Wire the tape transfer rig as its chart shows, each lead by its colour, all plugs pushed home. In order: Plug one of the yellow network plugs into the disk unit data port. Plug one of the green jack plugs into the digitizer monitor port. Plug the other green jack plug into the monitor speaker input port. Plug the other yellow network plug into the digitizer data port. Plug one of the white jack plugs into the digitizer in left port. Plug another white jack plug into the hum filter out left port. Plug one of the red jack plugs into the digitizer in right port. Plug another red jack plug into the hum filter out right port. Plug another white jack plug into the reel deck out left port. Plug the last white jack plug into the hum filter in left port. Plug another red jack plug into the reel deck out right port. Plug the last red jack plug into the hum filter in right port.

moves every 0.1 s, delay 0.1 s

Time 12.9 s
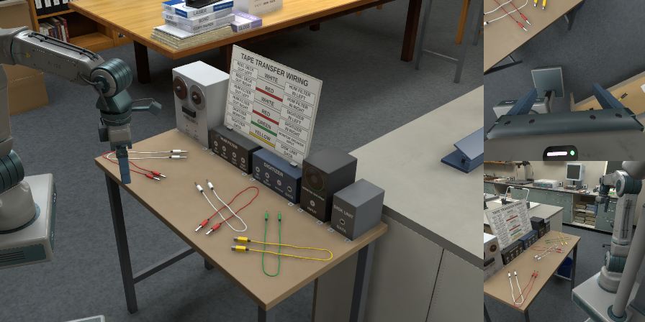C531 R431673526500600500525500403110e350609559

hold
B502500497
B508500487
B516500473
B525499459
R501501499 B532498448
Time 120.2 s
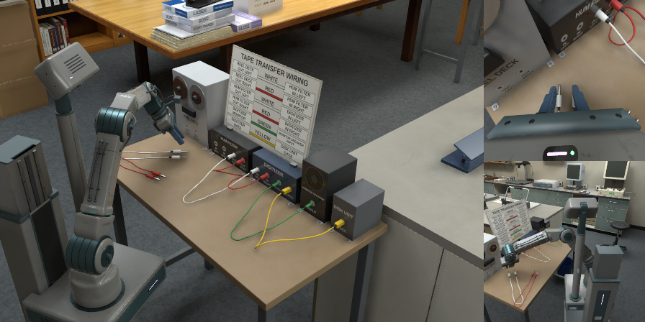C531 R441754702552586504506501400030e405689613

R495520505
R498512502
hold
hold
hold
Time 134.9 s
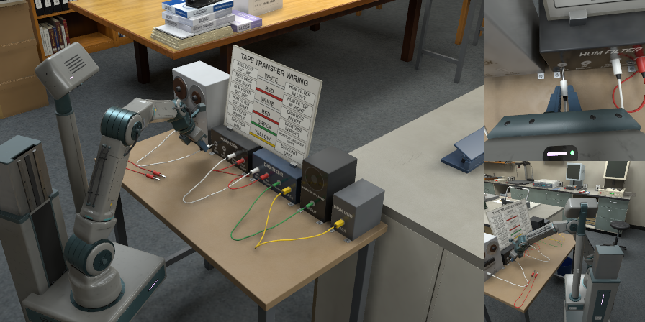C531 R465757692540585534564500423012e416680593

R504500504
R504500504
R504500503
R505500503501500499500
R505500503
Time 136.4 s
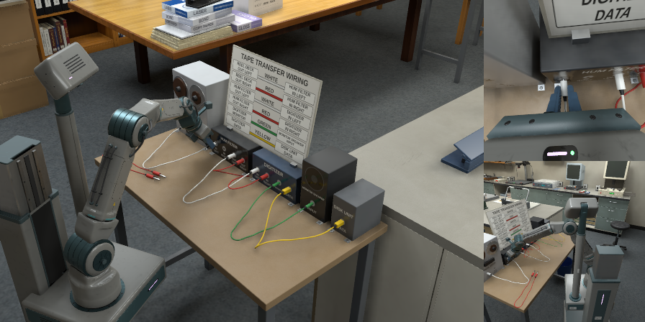C531 R471756697541584535564500423012e420683597

R508501505
hold
R506501504
R504501502
hold
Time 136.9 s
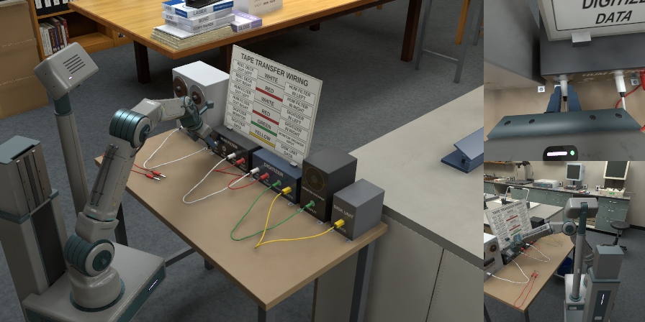C531 R471756698541585534564500423012e421684598

hold
R501500500500500500500
hold
hold
hold
R500500500
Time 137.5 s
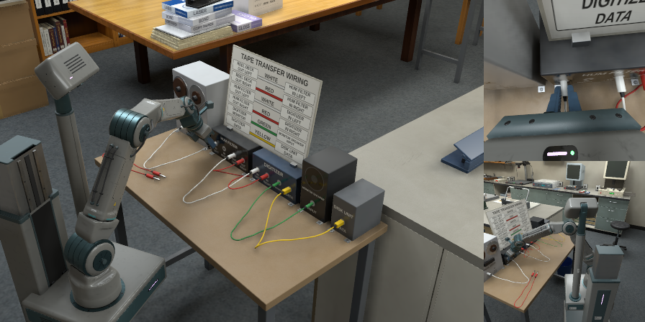C531 R471756698541585535564500423012e421684597

hold
hold
hold
R500500500500500500516
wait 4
R499498499
R498495497501500499500
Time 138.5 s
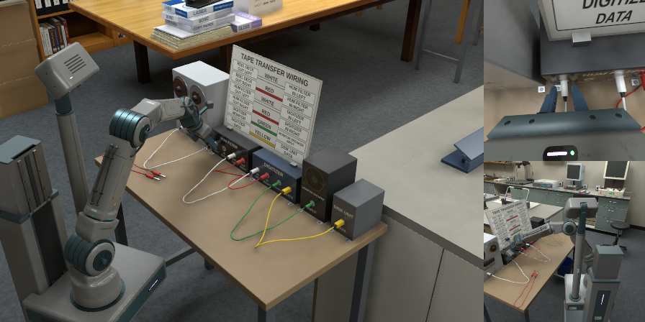C531 R471756698541585535564500423028e420684597

R490487491501501499500
R478477482500504499500
R466475475500512500500
R459481471500521501500
R457491472499529501500
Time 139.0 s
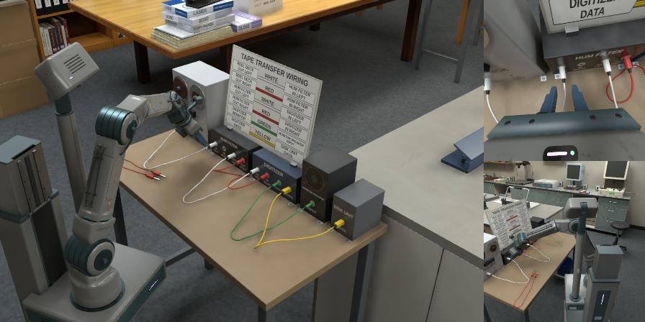C531 R461748690545584531555501417028e413678591

R459499474499535501500
R460505476499538501500
R461507476500538502500
R461507476500538501500
R461508476500538501500
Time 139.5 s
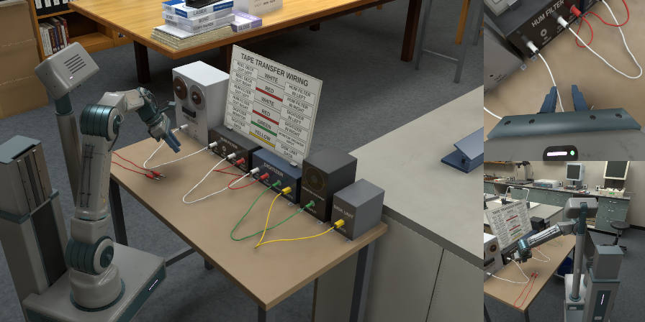C531 R440748676552585500497502400028e401676592

R462513478500536502500
R466519480500533502500
R474524485499525501500
R484527491499515501500
R493522495
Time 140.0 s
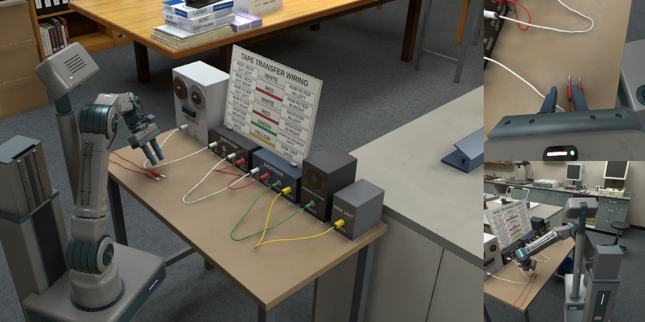C531 R424757667543586473445501416028e398679598

R499514498500502500500
R500506500
hold
hold
R500500500500500500494
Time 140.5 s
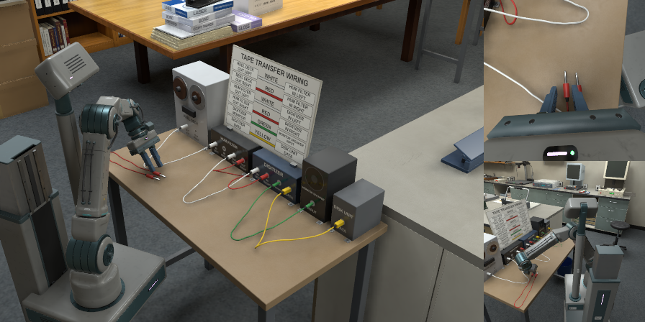C531 R423762666542586472443501418028e398680601

R500502500
R499504500
R498508501
R498511501499500500500
R499510501
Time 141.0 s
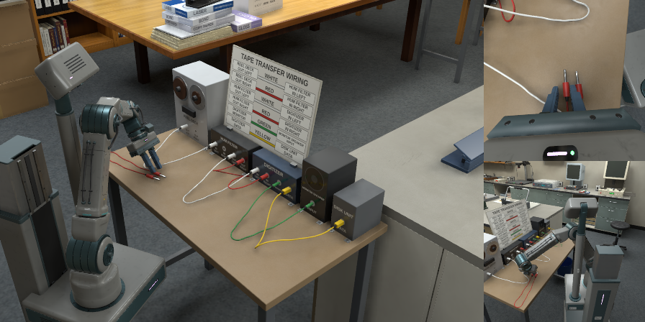C531 R423765666542586472443501418022e398681602

R499507500
R499504500
R499503500
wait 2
R500503500500500501478
hold
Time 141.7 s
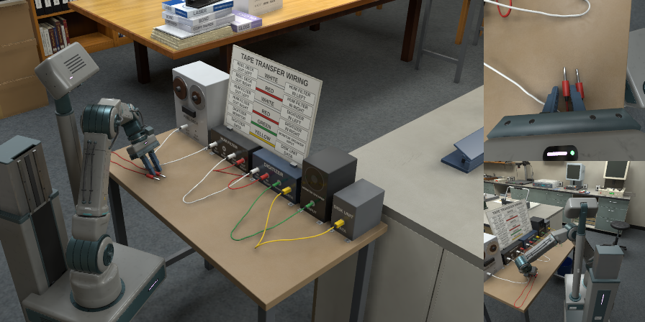C531 R422767666542586471443501418022e398682603

hold
hold
hold
hold
R500500500
R500495500
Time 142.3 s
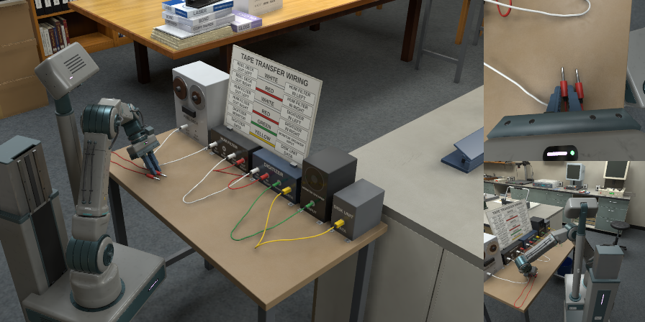C531 R422767666542586471443501418012e398682603

R500483500
R500471501500499500500
R502468507500494500500
R505472515499487500500
R509482526499478500500
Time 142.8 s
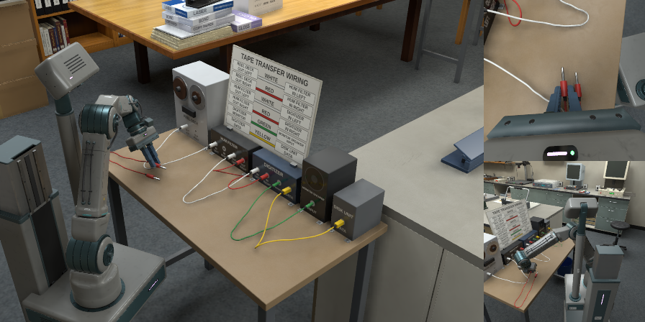C531 R423758668542586472445500416012e398680601

R511491535500470500500
R512497540500465500500
R512499542501463500500
R513500543501463500500
R513500543501463500500
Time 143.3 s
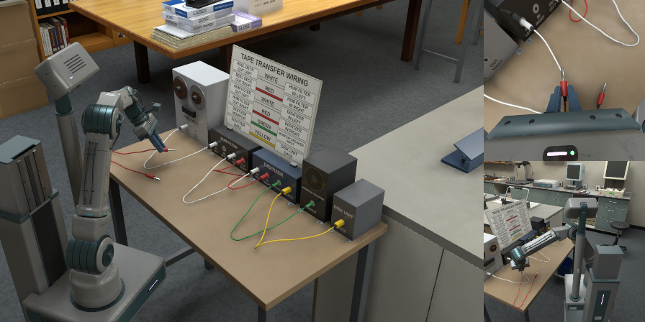C531 R428753685551586496494499400012e400681602

R515503545501463500500
R517507545501464500500
R518512541501469500500
R517514534501477500500
R513512523501486501500
